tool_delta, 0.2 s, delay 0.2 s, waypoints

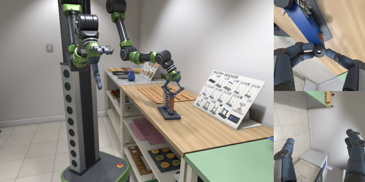R -125 107 675, 40 45 -80, 21 -89 -40, 126, tips 0 -75 146, 12 74 147, -12 74 147. L 219 332 1132, -1 100 0, 88 1 -48, 23, tips 0 21 129, 12 -19 131, -12 -18 131. Base. Camera 482, 0 26 96, 100 -1 0

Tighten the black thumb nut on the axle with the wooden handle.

R500500500500500500500i500500500m500500500 L500501499499500387506t500503500i500497500m500497500 B500500500
